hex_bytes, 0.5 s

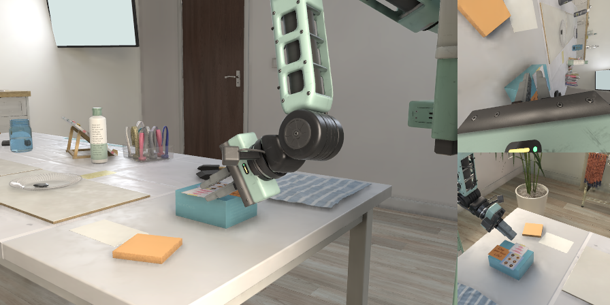R -31 198 762, -69 50 52, -39 -86 32, 12. Camera 270, 0 17 99, 100 0 0

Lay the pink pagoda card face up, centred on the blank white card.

7CE7E98F963A83A86AE31
